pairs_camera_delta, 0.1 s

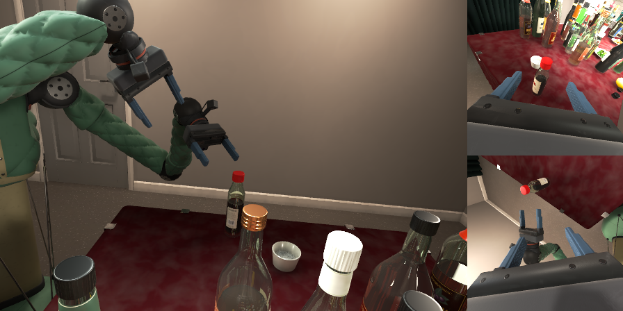R -155 -100 636, 28 65 70, -73 62 -28, 78. L -36 7 791, 51 69 -52, -79 13 -60, 90. Camera 476, 9 -93 -35

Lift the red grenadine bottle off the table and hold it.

R: position x=+5 y=+1 z=+4 rotation rx=-0.3 ry=+2.0 rz=+3.0 | L: position x=+2 y=+6 z=-2 rotation rx=+1.4 ry=-0.6 rz=-1.0 grip=-3
